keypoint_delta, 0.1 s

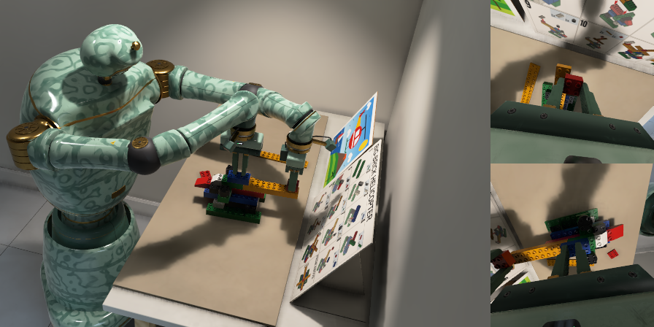R 50 925 1196, 1 100 -1, -98 1 19, 13. L 200 935 1164, 0 100 0, -20 0 -98, 30. Base. Camera 1084, 4 60 80, 100 -7 0

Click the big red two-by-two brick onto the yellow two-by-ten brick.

R500500498499500501499500501 L499500498503500511499500491 B494513507
